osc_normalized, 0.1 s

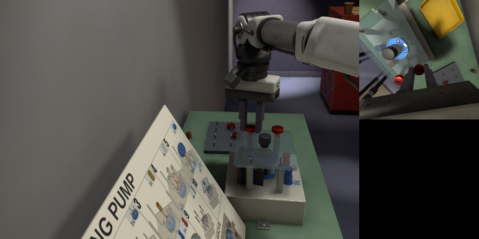R 637 -53 993, 0 1 -100, 95 -30 0, 25. Base. Camera 645 715 1348, 19 -90 -40, -98 -18 -5

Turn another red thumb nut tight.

[-0.001, 0.000, 0.000, -0.003, -0.011, -0.311, 0.99, 0.000, 0.000, 0.000]
